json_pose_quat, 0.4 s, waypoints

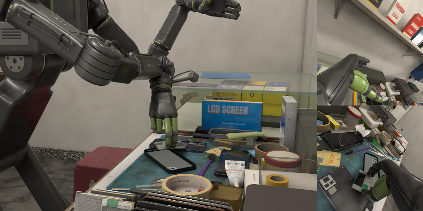R 428 -24 41, 1 0 -100, 38 -92 1, 44, tips 14 16 124, 23 73 125, 7 77 126, -10 43 56, -22 42 51. L 520 242 417, 22 -92 -32, -97 -21 -8, 96, tips 15 12 123, 21 -106 124, 4 -106 125, -13 -107 122, -28 -104 102. Base. Camera 690 -953 349, -29 93 -21, 95 30 -1
{"right": {"position": [0.428, -0.024, 0.041], "rotation": [0.003, 0.981, 0.194, 0.004], "gripper": 0.044, "thumb": [0.014, 0.016, 0.124], "index": [0.023, 0.073, 0.125], "middle": [0.007, 0.077, 0.126], "ring": [-0.010, 0.043, 0.056], "little": [-0.022, 0.042, 0.051]}, "left": {"position": [0.520, 0.242, 0.417], "rotation": [0.340, 0.619, -0.528, 0.472], "gripper": 0.096, "thumb": [0.015, 0.012, 0.123], "index": [0.021, -0.106, 0.124], "middle": [0.004, -0.106, 0.125], "ring": [-0.013, -0.107, 0.122], "little": [-0.028, -0.104, 0.102]}, "base": [0.000, 0.000, 0.000]}

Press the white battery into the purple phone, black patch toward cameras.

{"right": {"position": [0.432, 0.027, 0.034], "rotation": [0.001, 1.000, 0.030, 0.004], "gripper": 0.029, "thumb": [0.016, 0.038, 0.120], "index": [0.022, 0.063, 0.123], "middle": [0.006, 0.065, 0.122]}, "left": {"position": [0.519, 0.242, 0.417], "rotation": [0.340, 0.618, -0.529, 0.472]}}
